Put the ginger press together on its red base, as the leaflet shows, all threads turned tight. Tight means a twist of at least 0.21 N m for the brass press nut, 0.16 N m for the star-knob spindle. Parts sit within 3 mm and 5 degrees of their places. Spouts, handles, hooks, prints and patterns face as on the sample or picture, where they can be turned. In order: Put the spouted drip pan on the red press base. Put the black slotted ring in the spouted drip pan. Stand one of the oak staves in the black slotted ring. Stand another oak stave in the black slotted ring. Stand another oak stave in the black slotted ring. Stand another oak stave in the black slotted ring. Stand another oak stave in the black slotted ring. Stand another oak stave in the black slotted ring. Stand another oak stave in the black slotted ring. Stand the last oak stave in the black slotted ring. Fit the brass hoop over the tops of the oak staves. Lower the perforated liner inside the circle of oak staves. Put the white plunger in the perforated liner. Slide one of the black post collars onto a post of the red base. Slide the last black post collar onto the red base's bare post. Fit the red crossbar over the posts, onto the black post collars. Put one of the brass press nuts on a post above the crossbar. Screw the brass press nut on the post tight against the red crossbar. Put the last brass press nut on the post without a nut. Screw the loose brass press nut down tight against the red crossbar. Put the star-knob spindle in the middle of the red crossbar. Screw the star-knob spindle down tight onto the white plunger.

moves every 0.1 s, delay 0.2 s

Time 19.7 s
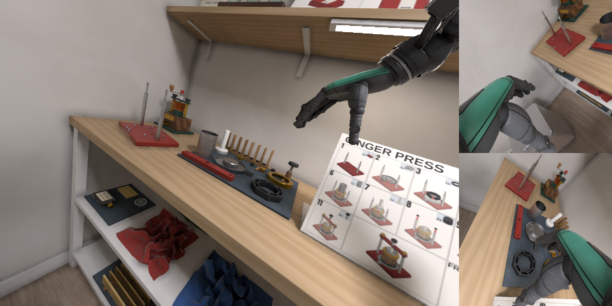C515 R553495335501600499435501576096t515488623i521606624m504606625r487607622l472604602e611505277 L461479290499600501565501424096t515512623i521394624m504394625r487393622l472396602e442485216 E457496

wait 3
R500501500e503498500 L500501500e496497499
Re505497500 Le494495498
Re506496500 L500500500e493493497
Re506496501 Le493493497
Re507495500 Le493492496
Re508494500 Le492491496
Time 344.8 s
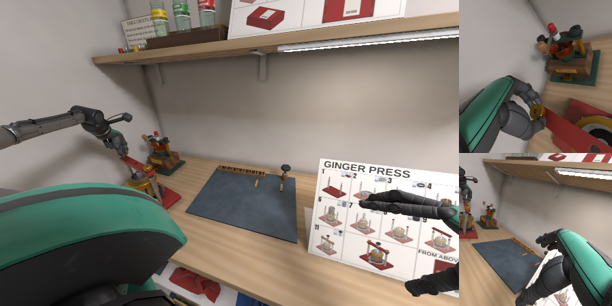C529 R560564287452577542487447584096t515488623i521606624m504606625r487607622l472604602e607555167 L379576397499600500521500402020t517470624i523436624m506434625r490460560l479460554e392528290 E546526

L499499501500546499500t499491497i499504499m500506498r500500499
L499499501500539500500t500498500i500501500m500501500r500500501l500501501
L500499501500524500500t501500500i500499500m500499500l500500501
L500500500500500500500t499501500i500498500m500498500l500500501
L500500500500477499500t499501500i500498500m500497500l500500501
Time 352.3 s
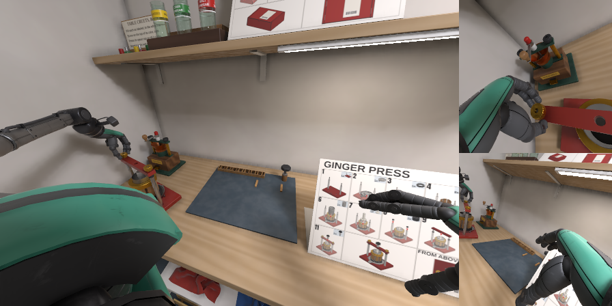C529 R560564287452577542487447584096t515488623i521606624m504606625r487607622l472604602e607555167 L379576397499600500517500401034t516477624i524429625m506429625r490459561l478460555e393523290 E546526

L501500501500451499500m501500500l500500502
L500500501500448500500t499500500r500501504l500500502
L500500501500446500500t500495500i500504500m500505500
L500500501500445500500m500505500
L500500500500451500500t500496500i500504500m500505500
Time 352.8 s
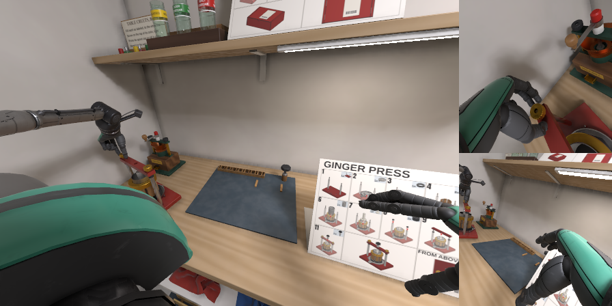C529 R560564287452577542487447584096t515488623i521606624m504606625r487607622l472604602e607555167 L379576397499600500587501451035t515478624i524428625m506428625r491460565l478461559e401515302 E546526

L501501500500461500500t500496500i500504500m500504500
L501501499500475499500t500501500i499500500m500501500
L501502498499489499500t500493498i499503499m500504498r500499499l500500499
Lt501484495i499507498m500509496r500500497l500500497
Lt502474491i498513496m499514494l501500497
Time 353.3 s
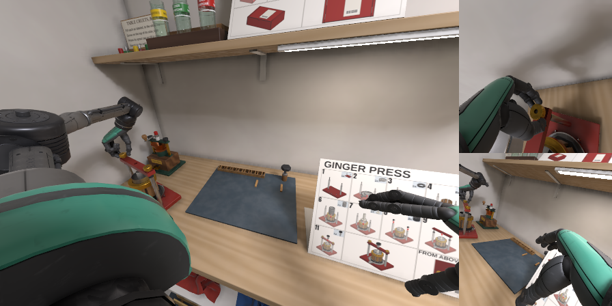C529 R560564287452577542487447584096t515488623i521606624m504606625r487607622l472604602e607555166 L379576398499600501599501517026t515473624i524433625m506432626r491460566l479461560e408525316 E546526

L500499500500500500500t502475491i498513496r500500497
L500498500500507500500t502475491i498514496m499515494r500500497l501499498
L500498500500519500500l500500498
L500498499501534500500t502476491r500500497l500500498
L500499499500545499500t501481494i498509498m500512496r499500497l500500498
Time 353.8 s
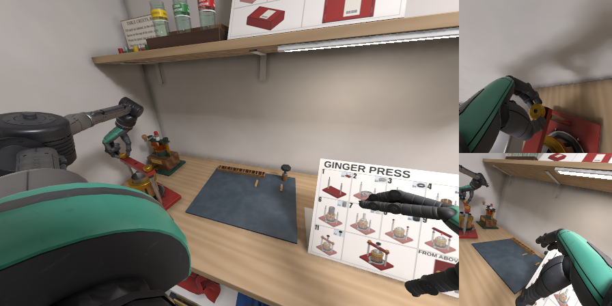C529 R560564287452577542487447584096t515488623i521606624m504606625r487607622l472604602e607555167 L379576398498600500599502510020t516470623i524435625m506434625r491460562l479460556e407522313 E546526

L500499498500551499500t500487497i499505499m500508498l500499498
L500499499500554500500t500487496r500499497l500499498
L500500499500553500500r500499498l500499498
L500500499500550500500t499488496m501507497l500499498
L500500500500547500500t498491497i499505498r500499499
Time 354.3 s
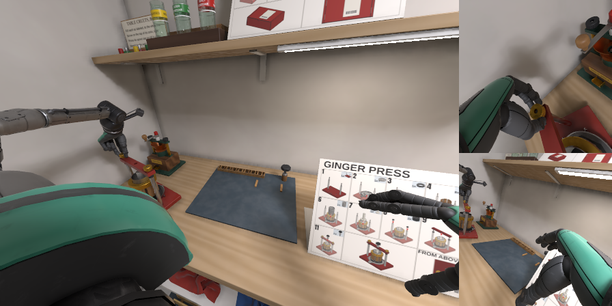C529 R560564287452577542487447584096t515488623i521606624m504606625r487607622l472604602e607555167 L379576397499600500573500431021t516470624i524435625m505434625r490460558l478459553e397515294 E546526

L500500500500546500500
L500499500500546499500t499488496r500498499
L500499500500547499500t499484495i499507498m500509497
L499499500500548500500t500483495
L500499501501544500500t500492498i499503499m500504499
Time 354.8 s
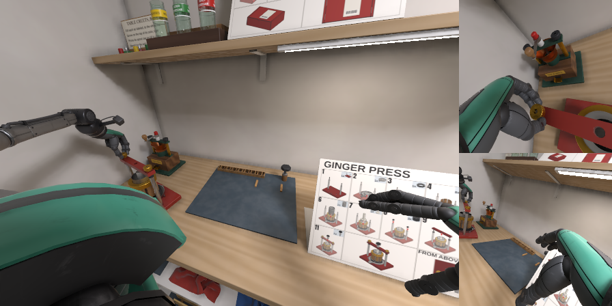C529 R560564287452577542487447584096t515488623i521606624m504606625r487607622l472604602e607555167 L379576397499600499497499400021t516471624i524435625m507434625r490458556l478458551e393530292 E546526

L500499501501536500500t500501500i500499500m500499500r500501500
L500499501500514500500
L501499500499489500500t499502500i500498500m500498500
L500500499499469501500t499501500i500497500m500497500
L500500499500458501500t499502500i500496500m500496500
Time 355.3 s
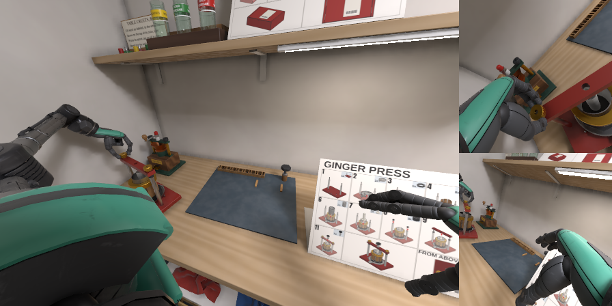C529 R560564287452577542487447584096t515488623i521606624m504606625r487607622l472604602e607555167 L378576397499600500447500415025t517474624i524434625m507433625r490458556l478458551e396535302 E546526

L500500499501453500500i500498500
L501499500501453500500t499502500i500498500m500498500r500500502l500501501
L502499501500454500500t499502500m500499500r500500504
L502499501500454499500t499502500i500498501m500499500r500501504l501502505
L501500501501453499500t499502500i500498501r500501506l501501504
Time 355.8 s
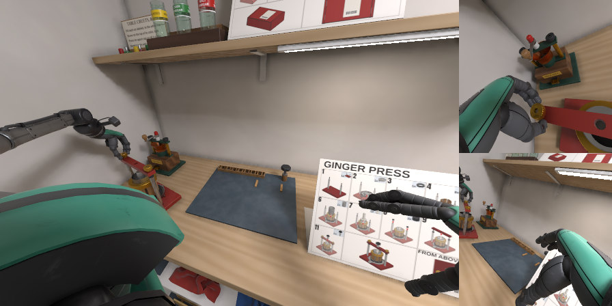C529 R560564287452577542487447584096t515488623i521606624m504606625r487607622l472604602e607555167 L379576397499600500521500402031t516476624i524430625m507429625r490459557l478459551e394521290 E546526

L500500500501450500500l501502504
L500500501500448500500t500499500i500501500m500501500r499500505l500501505
L500500501500446500500t500496500i500505500m500505500
L501500501500446500500r500500502
L500500501500453500500t500496500i500505500m500505500
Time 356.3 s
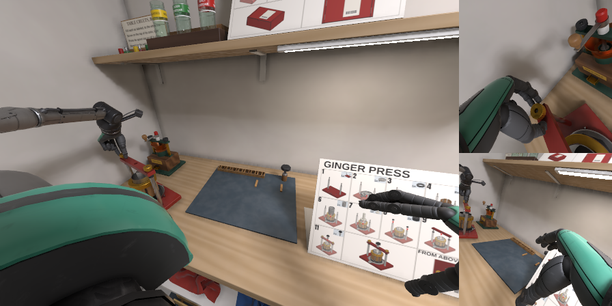C529 R560564287452577542487447584096t515488623i521606624m504606625r487607622l472604602e607555167 L379576397499600500589501454034t515477624i524429625m507429625r490460565l479462558e402514303 E546526

L500501500499464499500t500497500i500504500m499500500
L501501499499487499500t500497501
L501501499500513500500t500493498i499504498m500505498r500500499l501499499
L500499499501535500500t501484495i499509497m500510497r500500497l501500497
L500499497500547499500t501488496i499507498m500508498
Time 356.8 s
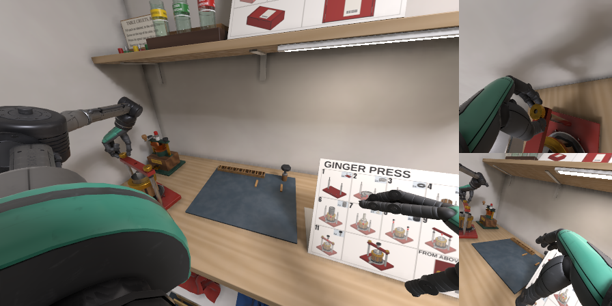C529 R560564287452577542487447584096t515488623i521606624m504606625r487607622l472604602e607555166 L379576398498600500600502508025t515472625i524434626m506431625r490460566l478461560e407520312 E546526

L500499497499552499500t501487496i499507498m500508497r500500497l501500497
L500499498500554500500t500485496i499508498m500509497r500500497l501500497
L500499498500552500500t499484494i498509497
L499499498500549500500t500482494i498510497m499510496r500500497l500500498
L499499499500547499500t499483494i498509497r500500497l500500498
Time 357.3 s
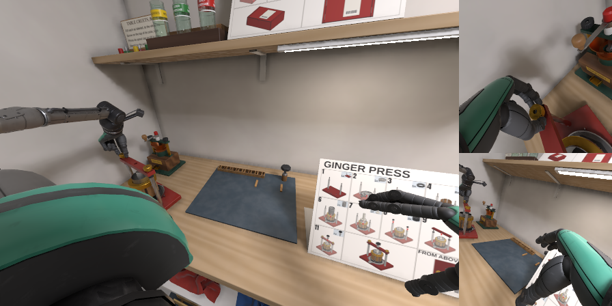C529 R560564287452577542487447584096t515488623i521606624m504606625r487607622l472604602e607555167 L379576397499600500570501429021t517470624i524435625m507433625r491460561l480461555e397514293 E546526

L498499499500546499500t499484495l500500498
L498499500501546500500m500509497r499499497l500499498
L498499500501547500500
L498499500500548500500t499487496i499507498m500507498r500499499
L498499501500543499500t500495498i500503499m500503499r500500501
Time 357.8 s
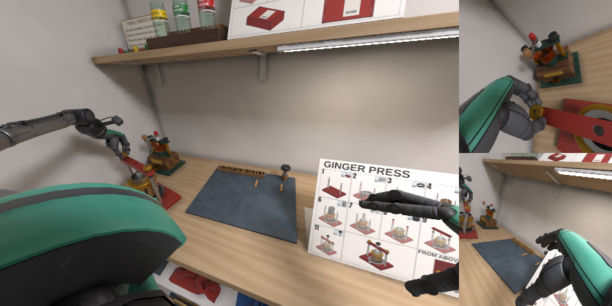C529 R560564287452577542487447584096t515488623i521606624m504606625r487607622l472604602e607555167 L379576397499600500494500400021t517471624i523436625m506434625r490459558l479460552e392530292 E546526

L498498501500533499500t500501500i500499500m500499500r501501501l500501501
L499498501500509500500
L500499500500485500500t498501500i500498500m500497500
L500499499500466500500t498500500i500497500m500497500
L500499499500456500500t499502500i500496500m500496500
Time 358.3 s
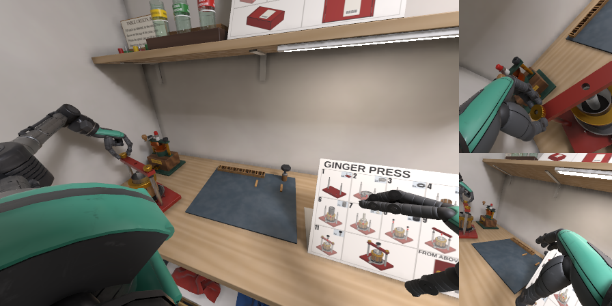C529 R560564287452577542487447584096t515488623i521606624m504606625r487607622l472604602e607555166 L378576397498600499449499414025t518474624i523434625m506433625r491460558l479461553e396535300 E546526

L501499500501453500500i500496500m500498500
L502499500501454499500
L503500501501455499500t500502500i500499500r500500502l501500501
L502500501500454499500t499502500m500499500r499500503l501501502
L501500501500453500500t499502500i500499500r499501503l500499504
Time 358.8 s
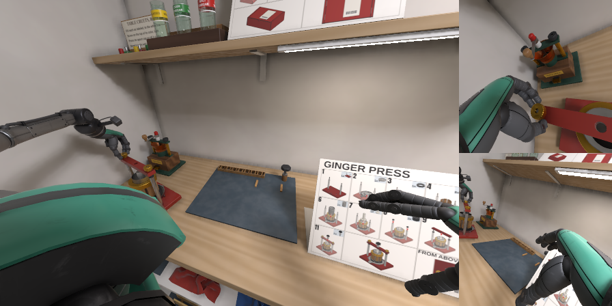C529 R560564287452577542487447584096t515488623i521606624m504606625r487607622l472604602e607555167 L379576397499600500524500403031t517475624i524429625m506429625r491460558l479461553e394520290 E546526

L500500501501449500500t499502500l500500504
L501500501501447500500t499498500i500501500m500502500r500499505l500499505
L500499501500446500500t499496500i500503500m500504500l500500503
L500500501500447500500
L500501500500455499500t500496500i500503500m500504500
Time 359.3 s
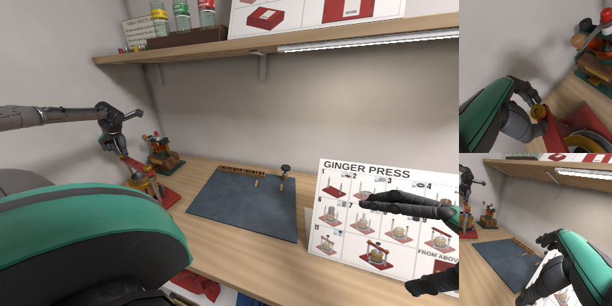C529 R560564287452577542487447584096t515488623i521606624m504606625r487607622l472604602e607555167 L379576397499600501591501458033t515477624i524429625m506430625r490460564l479461558e403514304 E546526

L501502499499466499500t500497500i500503500m500499500
L500501499499480499500i500503500
L500501499t500502500i500501500
Lt501491498i499503499m500506499r500500499l500500499
Lt502479494i499508498m500511497r500500497l501500497
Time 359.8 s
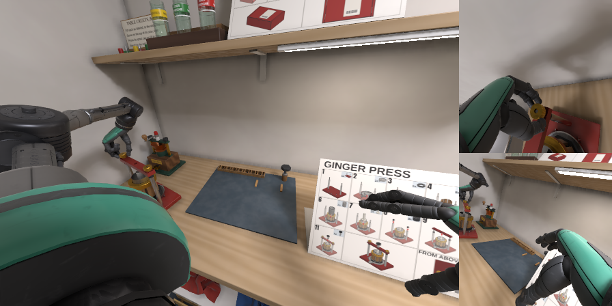C529 R560564287452577542487447584096t515488623i521606624m504606625r487607622l472604602e607555167 L379576398499600500598501518026t515473624i524433625m506431625r490459566l479461559e409523316 E546526

L500500500500502500500
L500499500500512500500t501485495m500507497r500500497
L500499500500525500500t502483495i499509498m500508497r500500497l501500498
L500499500501539500500l500500498
L499499500500549500500r499500497l500500498
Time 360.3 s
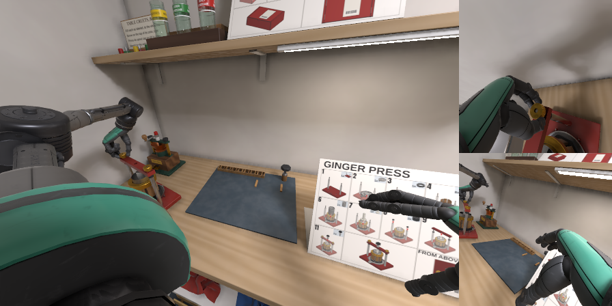C529 R560564287452577542487447584096t515488623i521606624m504606625r487607622l472604602e607555167 L379576398499600500600501506022t515470624i524433625m506434625r491459562l479461556e407519312 E546526

L500499500500553499500t502484495i499508498r499500497l500500498
L500499500500553499500t502485495i499507498m500506498l500499498
L500500500501551500500t502484495r500499497l500499498
L500500500501549500500t502480494i498510497m500510497l500499498
L500499501500547500500
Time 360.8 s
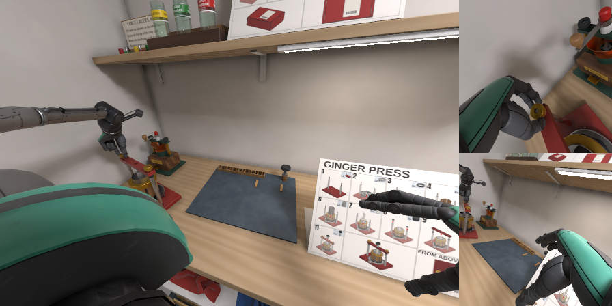C529 R560564287452577542487447584096t515488623i521606624m504606625r487607622l472604602e607555167 L379576397500600500567500426022t515471624i524434625m506434625r490460558l479460553e397514293 E546526

L500500501500546500500
L501500501500546500500t501482494m500508497r500498499l500499499
L501500501500548501500t501483495i499509498
L501500501500547501500t501488497i500506499m500505499r500499500
L501499501500541500500t500496500i500501500m500501500r500501500
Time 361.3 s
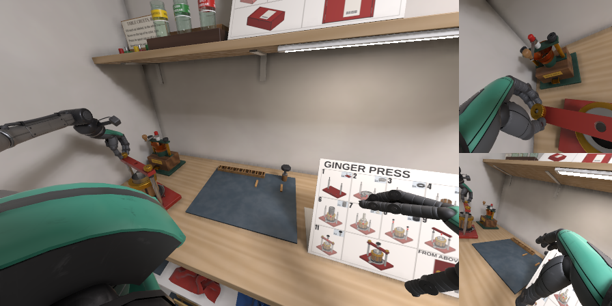C529 R560564287452577542487447584096t515488623i521606624m504606625r487607622l472604602e607555167 L379576397500600500490500400021t515471624i523434625m506435625r490458556l478459551e393531294 E546526

L501499500500529500500t499500500i500499500m500499500l500501501
L501500500500505500500t500500499i499498500m500498500r500501500
L501500499499481501500t500500499i500497500m500497500
L500500498499463501500t500500499i500497500m500497500
L501500498500455500500t501504500i500495500m500495500r500501502l501500501
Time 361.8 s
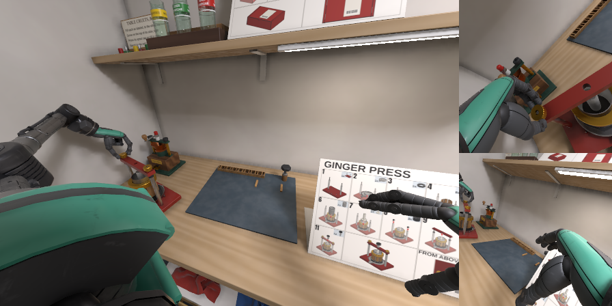C529 R560564287452577542487447584096t515488623i521606624m504606625r487607622l472604602e607555166 L378576397499600500450500413027t515475625i523433625m506434625r490459556l478459551e396534300 E546526

L501500499501453500500i500497500r500502503
L501500500500454500500t500503500m500497500r500501506l501501505
L501499501500454500500r500500504l500501504
L501499501500453500500r500500503
L501500501501452500500r500500502l500500502
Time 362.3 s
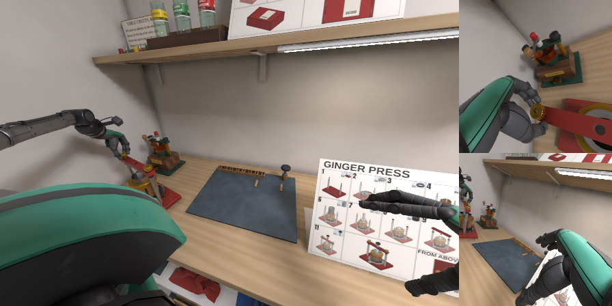C529 R560564287452577542487447584096t515488623i521606624m504606625r487607622l472604602e607555167 L379576397499600499527500404035t516478624i523428625m506429625r490460561l479460555e395519290 E546526

L500500501501449500500r500500502
L500500501500447500500t500497500i501503500m500504500r500500504l501500503
L500500501500446500500t500496500i501504500m500505500e521508541
L500500501500448500500i500504500
L500500500500457499500t499497500i500505500m500504500
